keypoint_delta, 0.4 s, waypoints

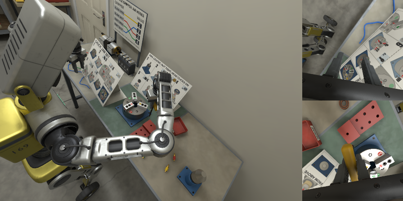R 146 603 469, 0 100 0, -95 0 -31, 17. L -324 608 687, 0 100 0, 41 0 91, 43. Base. Camera 820, 17 75 63, 98 -21 0

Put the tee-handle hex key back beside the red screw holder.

R523544471480500501521500498 L500500500 B500500500
